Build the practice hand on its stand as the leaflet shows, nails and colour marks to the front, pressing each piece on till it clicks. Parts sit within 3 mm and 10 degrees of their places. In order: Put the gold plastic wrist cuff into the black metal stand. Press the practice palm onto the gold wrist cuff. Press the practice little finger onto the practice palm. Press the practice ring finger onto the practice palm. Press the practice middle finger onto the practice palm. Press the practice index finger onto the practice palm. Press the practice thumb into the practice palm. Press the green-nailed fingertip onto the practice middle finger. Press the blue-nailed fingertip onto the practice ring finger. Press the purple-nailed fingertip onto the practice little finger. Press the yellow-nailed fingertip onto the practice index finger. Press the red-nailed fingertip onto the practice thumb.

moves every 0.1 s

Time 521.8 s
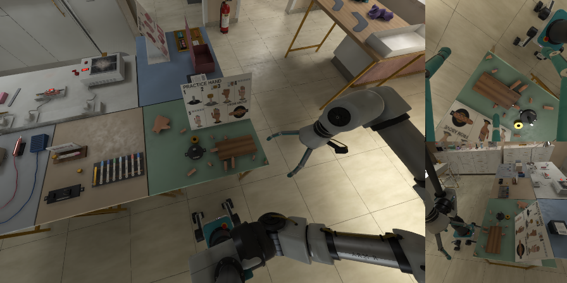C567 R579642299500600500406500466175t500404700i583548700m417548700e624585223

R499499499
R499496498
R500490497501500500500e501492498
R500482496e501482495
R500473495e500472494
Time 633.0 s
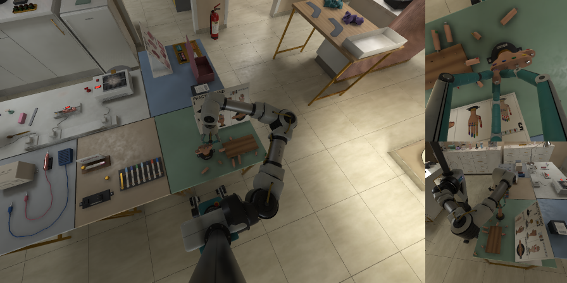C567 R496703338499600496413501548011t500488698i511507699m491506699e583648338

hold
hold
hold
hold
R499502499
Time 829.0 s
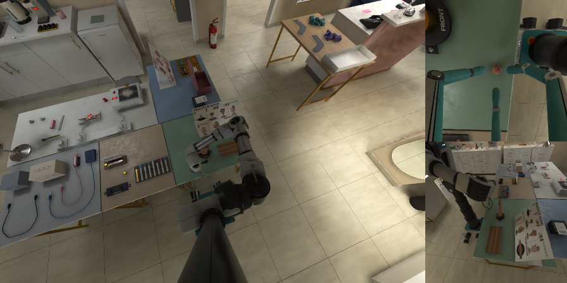C567 R469795312500600500485500401043t500472699i524514699m476514699e537684354

Rt500504500i497498500
Rt500503500i497498500m503499500
Rt500504499i495497499m506497498
Rt500501500i499500500m501500500
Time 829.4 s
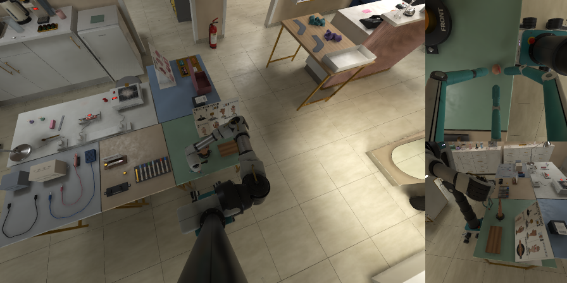C567 R469795312500600500485500401031t500478699i519511698m482511698e537684354

Rt500503499i497498499m504498499
Rt500499501i501501501m498501501
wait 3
R500504499500499500500
R500509499500498500500
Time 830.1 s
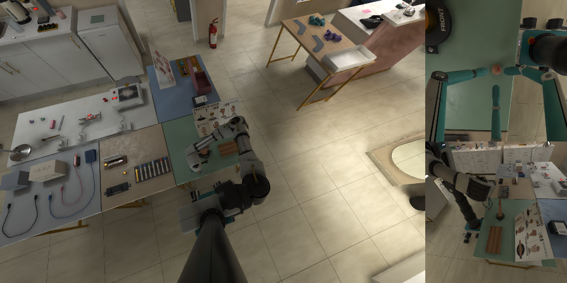C567 R469796312500600500486500401034t500476700i520512699m480512699e537684354

R500517499500497500500
R500522499500497500500
R500523499
R500520499
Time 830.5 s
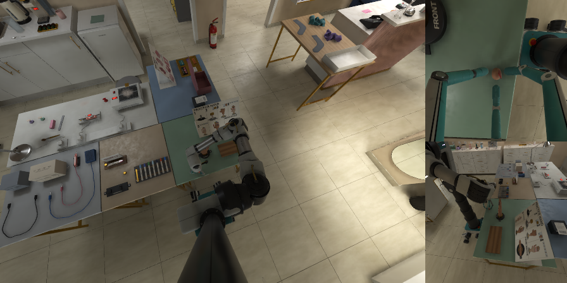C567 R469802313500600500488500401034t500476700i520512699m480512699e537688353

R500514499
R500509499
hold
R499501499
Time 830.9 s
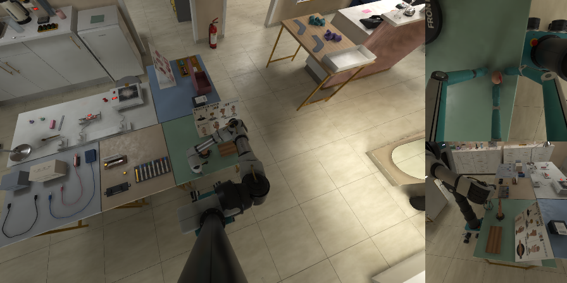C567 R469805313500600500489500401034t500476700i520512699m480512699e537690352

hold
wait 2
R499499499500498500500t500503500i498499500m502499500
R499499498500497500500t500505500i496498500m504498500
Rt500505500i496498500m504498500
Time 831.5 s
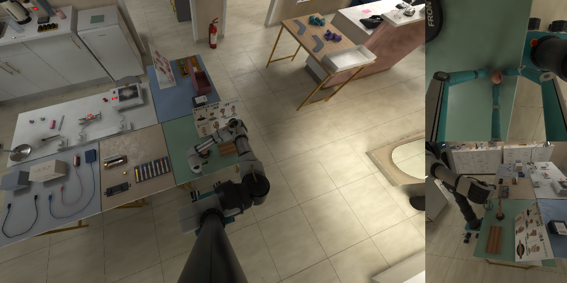C567 R469805312500600500490500400027t500481700i517510699m483510699e536690352

Rt500505500i496498500m504498500
R500499499t500505500i496498500m504498500
Rt500505500i496498500m504498500
Rt500505500i496497500m504497500
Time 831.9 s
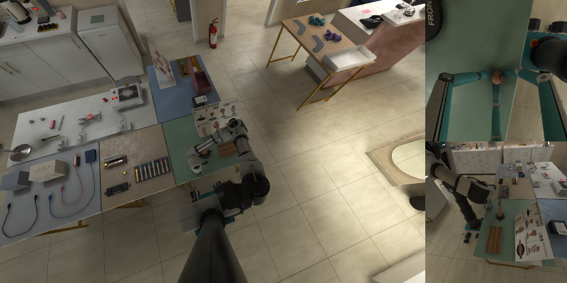C567 R469805312500600500491500400017t500486700i513508700m487508700e536690352

Rt500501500i500499500m500499500
R499498499t500506497i493495497m508495497
R499494499t500513495i485491494m515491494
R496486500500501500500t500517493i479488491m521488491e498489504
R491476501501503500500t500516494e496486505
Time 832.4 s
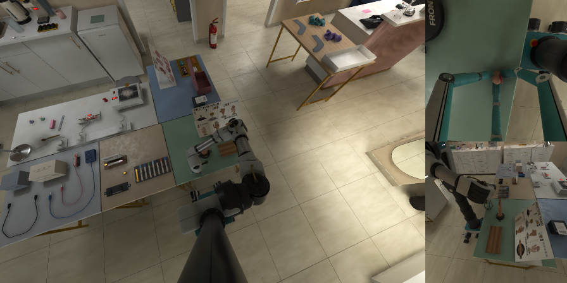C567 R469804312500600500491500400014t500488699i512508699m488507699e536689352

R482464505501506500500e493482506
R473454510500509500500t500514495e490477507
R468446518500512499500
R468442525500514499500
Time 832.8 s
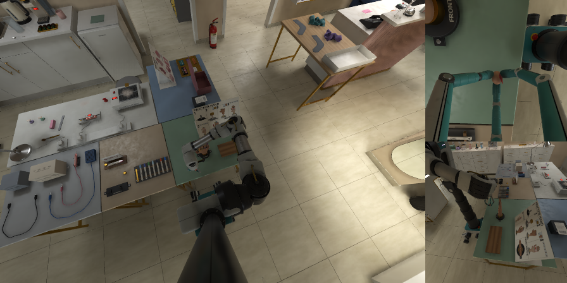C567 R462791316500600500482500402013t500489698i512508699m489508699e533682354

R472440531500515499500
R478440536500515500500
R485442542500515500500
R493445547500515500500
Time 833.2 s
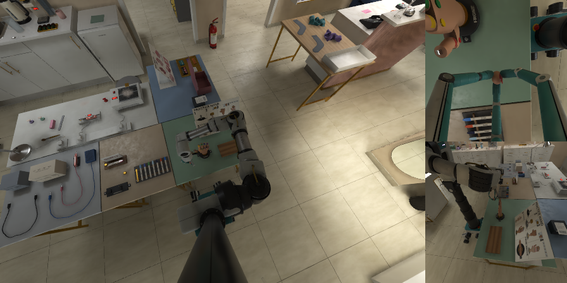C567 R455772327500600500466500406013t500489698i512508699m489508699e533673357

R505452550500515500500
R517462551500515500500
R524474544500513500500
R526485533500510500500e534487501
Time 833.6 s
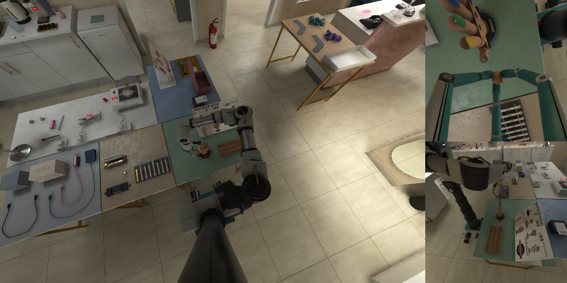C567 R458759343500600500451500413013t500489698i512508699m489508699e543665358

R520493521501507500500
R512498510
hold
hold
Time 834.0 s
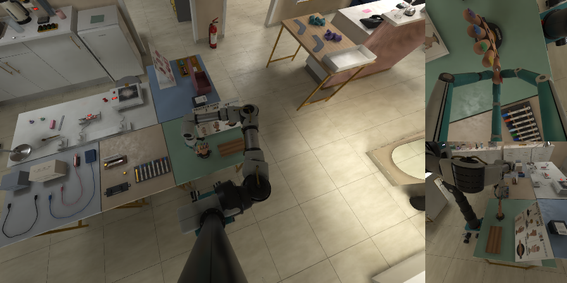C567 R463758348500600500446500416013t500489698i512508699m489508699e548663358

R499499499
hold
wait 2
R499505499500499499500
R499512499499499498500
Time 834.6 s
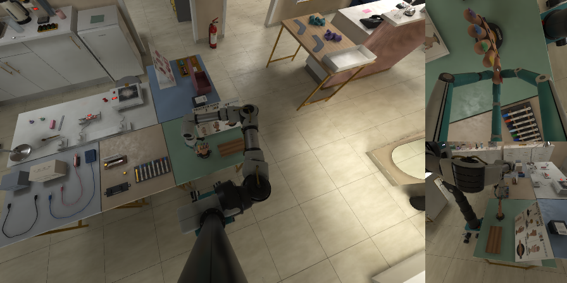C567 R463758349501600500447501415013t500489698i512508699m489508699e548663358

R499519499499499497500t500513496i480488491m521487491
R498521499
R498518498500500498500
R499514498
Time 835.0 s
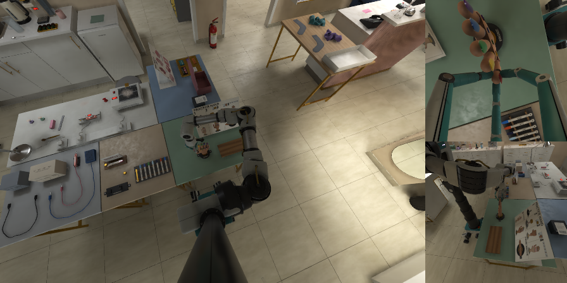C567 R463765348503600499447501415013t500488699i512507699m489507699e545666358

R500509498
R500507499
hold
hold
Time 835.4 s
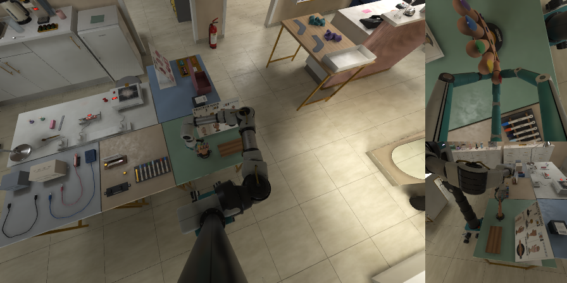C567 R463767349503600499447501415013t500488699i512507699m489507699e544668358

hold
R500505499
R500508499500499500500
R500510499
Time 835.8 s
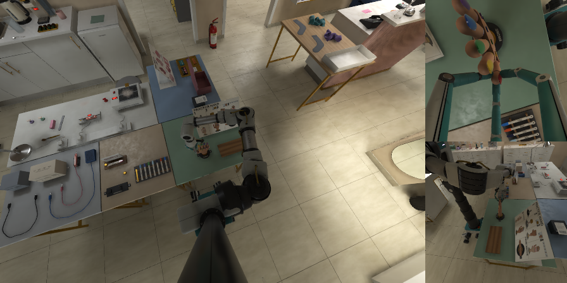C567 R463767349503600499447501415013t500488699i512507698m489507699e544668358

R500511499
hold
hold
hold
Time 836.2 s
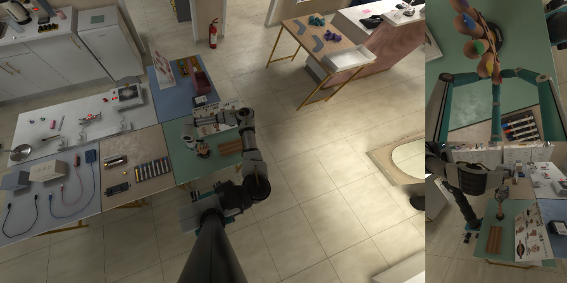C567 R462769349503600499448501415013t500488699i512507698m489507699e544669358

R500503500
R500501500
R500498500
R500496499
hold
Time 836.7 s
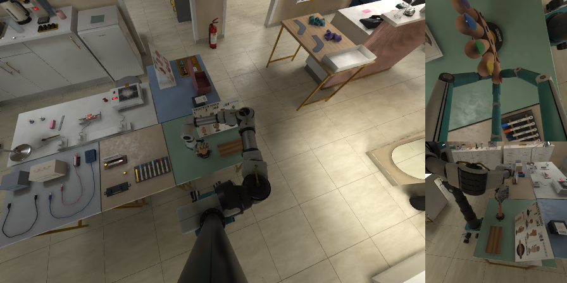C567 R463768349503600499448501415013t500488699i512507699m489507699e544669358

hold
hold
hold
hold
R500497500
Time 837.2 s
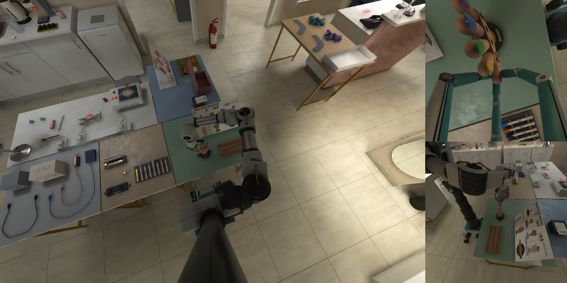C567 R463768348503600499448501415013t500488699i512507699m489507699e545669358

hold
Ri479490491m520487490
hold
hold
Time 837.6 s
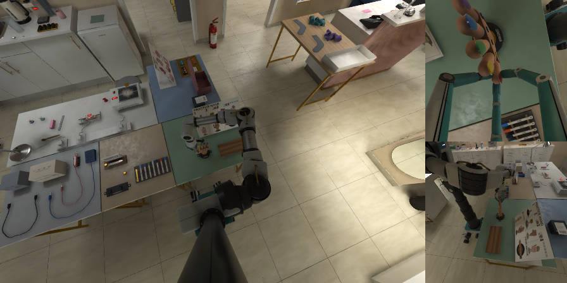C567 R463768348503600499448501415013t500488699i512508699m489507699e545668358

R500495499
R500491499
R499486499
R499481499i481488491
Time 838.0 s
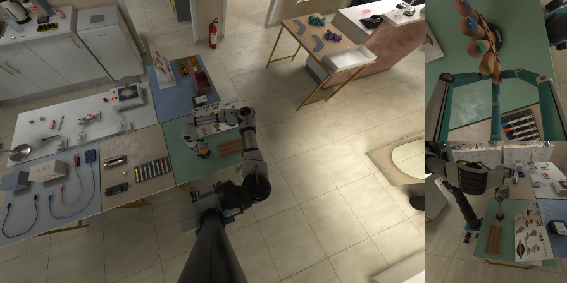C567 R463765348503600499448501415013t500488699i511509699m488506699e545668358

R499477499
R500479498i482488492m522489490
R500483498
R499487498
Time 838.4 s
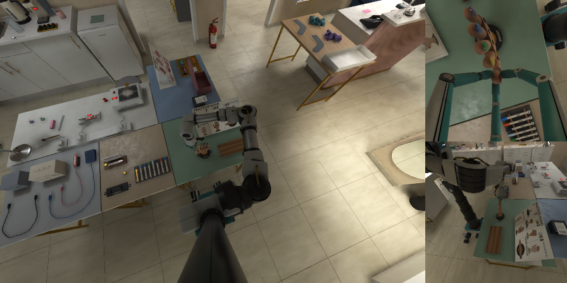C567 R463759349503600499448501415013t500488699i511508698m488506699e546664358

R499492498
hold
hold
hold
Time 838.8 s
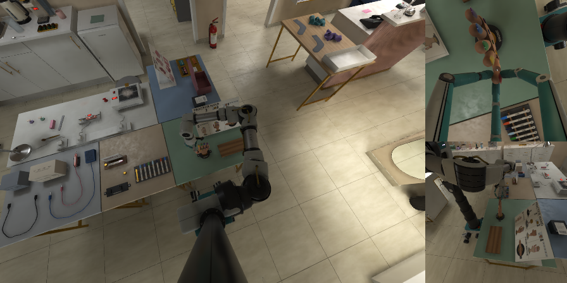C567 R463758348503600499448501415013t500488699i511508698m489506699e546664358

R499499499i481488492m522490491
hold
R499502499501498500500
R499509497503496500500
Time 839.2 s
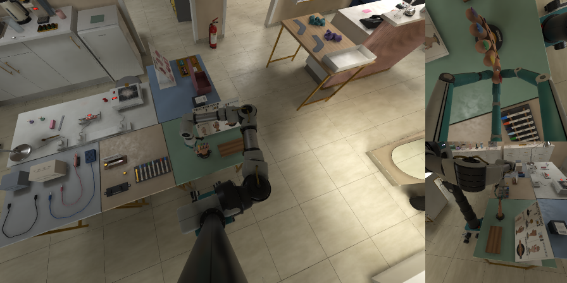C567 R463758349503600500448501414013t500488699i512507699m489507699e546664358

R499515497505495501500
R499519496506494501500
R499518497
R500515497503497500500
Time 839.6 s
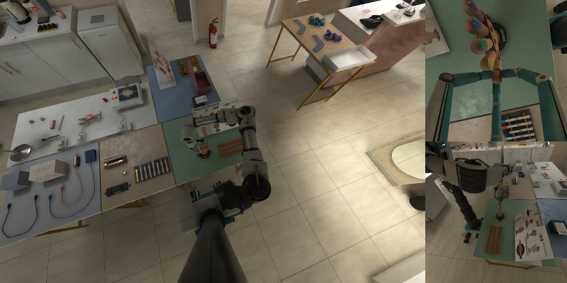C567 R463764348502600505453506412013t500488699i512507699m489507699e545666358

R499511498
R499508499
R499506499
hold
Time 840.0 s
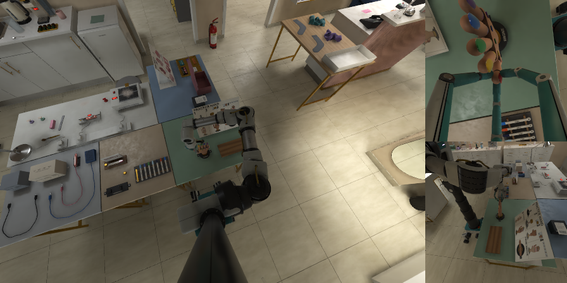C567 R462766349502600506454506411013t500488699i513507699m490507698e544667358

Rm520488491
hold
hold
R500504499500501500500t500521491i471485486m528483485
